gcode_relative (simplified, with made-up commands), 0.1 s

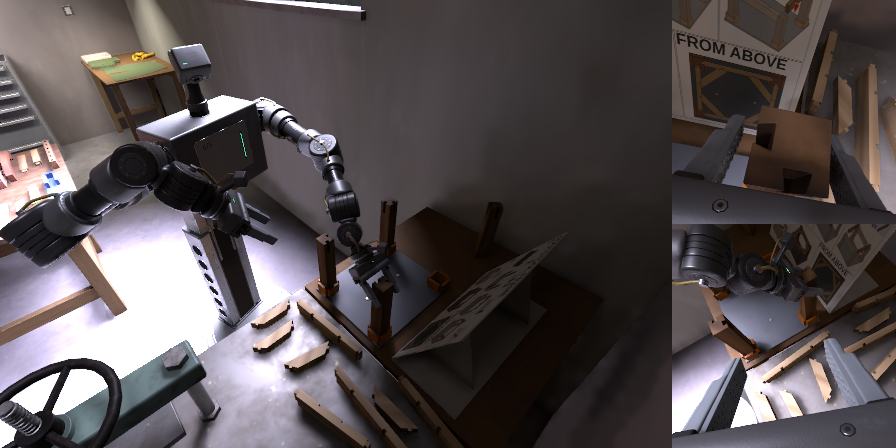R 556 -250 1315, 39 55 -73, 82 -58 0, 70. L 784 -67 1029, 70 -20 -68, -28 -96 0, 68. Base. Camera 1031 -646 1801, -45 64 -63, 83 55 -4

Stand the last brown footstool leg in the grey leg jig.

T2 G91 G1 X-1.8 Y0.8 Z9.8
